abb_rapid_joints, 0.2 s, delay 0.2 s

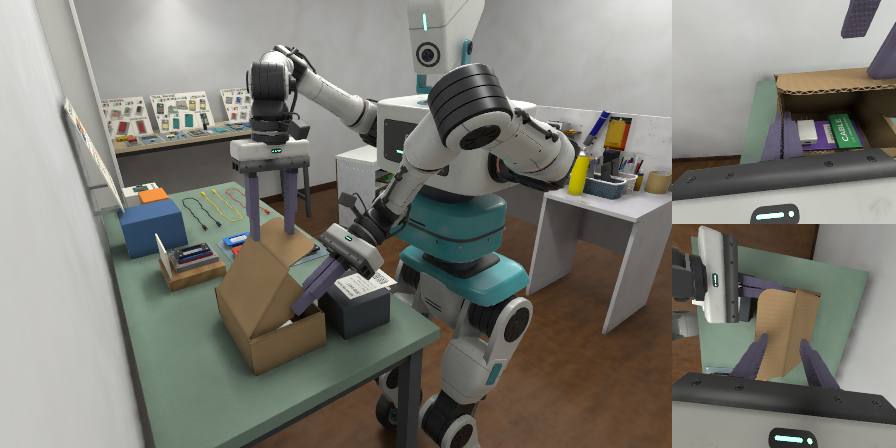R joints 123 7 -109 76 -59 83 -27, 491 -2 220, 9 0 -100, 100 -1 9, 57. L joints 117 11 -133 131 -146 82 141, 496 83 102, 86 1 -52, 4 -100 5, 2. Torso joints 347. Base. Camera 740 620 519, -48 -78 -41, -84 54 -4
T_ROB_R: MoveAbsJ [123.3,7.2,-108.9,76.2,-59.2,83.3,-26.8], vmax, fine, tool0;
T_ROB_R: g_MoveTo 57.0;
T_ROB_L: MoveAbsJ [116.7,11.2,-133.0,130.9,-145.7,81.8,140.8], vmax, fine, tool0;
T_ROB_L: g_MoveTo 2.0;
Set_torso [347.1];
Set_base [0.0,0.0,0.0];

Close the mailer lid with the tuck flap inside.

T_ROB_R: MoveAbsJ [121.1,8.0,-110.3,80.7,-61.3,79.6,-24.2], vmax, fine, tool0;
T_ROB_R: g_MoveTo 58.0;
T_ROB_L: MoveAbsJ [117.1,11.7,-132.6,130.6,-144.6,80.6,139.9], vmax, fine, tool0;
T_ROB_L: g_MoveTo 0.3;
Set_base [0.0,-0.1,0.0];
